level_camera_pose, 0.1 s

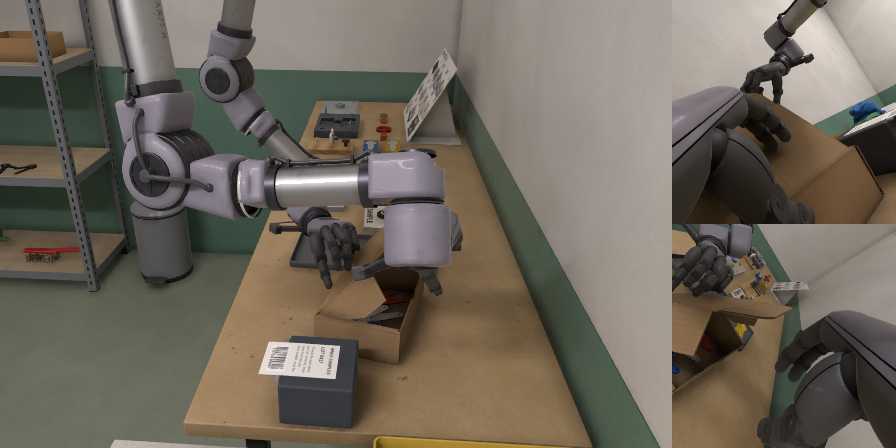R 145 435 723, 36 88 32, -2 -34 94, 47, tips 15 16 124, 23 78 126, 5 78 125, -11 40 66, -27 38 59. L 0 555 913, 22 60 -77, -32 79 52, 65, tips 15 -7 124, 24 -87 125, 5 -87 125, -11 -40 66, -27 -38 60. Base. Camera 1468, 0 44 90, 100 0 0
R536609431536588532498466594047t500500500i500500500m500500500r500500500l500500500 L500639478522560423468579552065t500500500i500500500m500500500r500500500l500500500 B500500500

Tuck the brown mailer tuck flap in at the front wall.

R539606437550579535491464593047 Li501499500
